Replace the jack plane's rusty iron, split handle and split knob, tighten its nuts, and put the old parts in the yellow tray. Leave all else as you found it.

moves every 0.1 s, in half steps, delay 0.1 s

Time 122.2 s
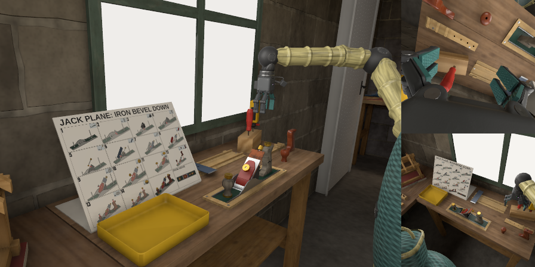C514 R572551567499600500450500413112e692495578

hold
R500496498
R500490498e500490500
R500480498e500480500
R500470498e500470500
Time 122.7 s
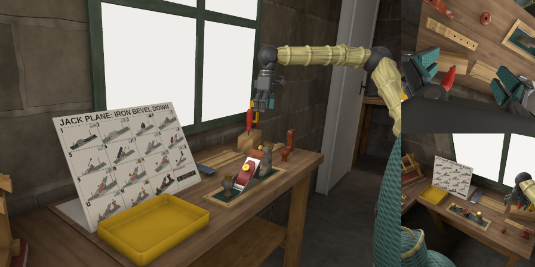C514 R572550567499600500450500413112e692494578

R500462500e500464500
R500454500e500458498
R500450498e500456498
R498450498e500456498
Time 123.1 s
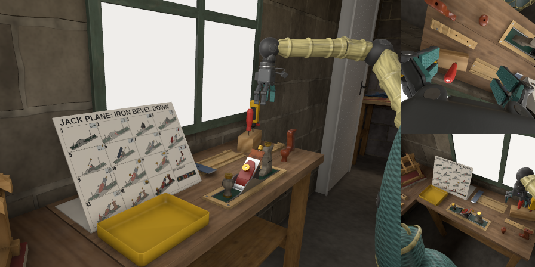C514 R572541567499600500450500413112e692486578

R498456498e498458500
R500460500e500460500
R500462500e500460500
R500460498e500460500
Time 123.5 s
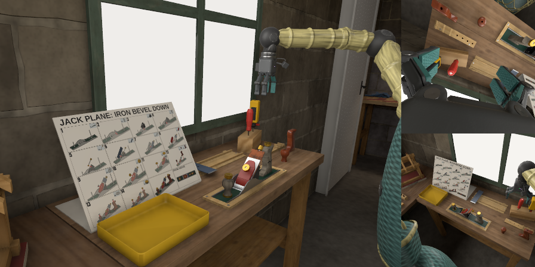C514 R572531567499600500450500413112e692477578

R500460498e500460500
R500462498e500460500
R500460500e500460500
R498458500e500460500
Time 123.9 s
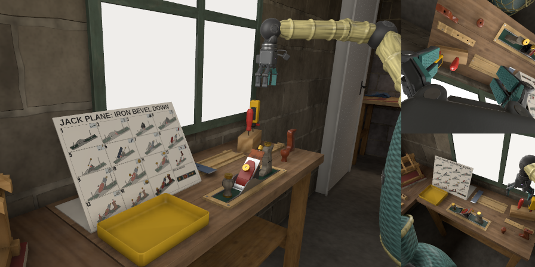C514 R572523567499600500450500413112e692468578

R498460498e500462502
R500460498e500460500
R500460498e500460500
R500460498e500460500
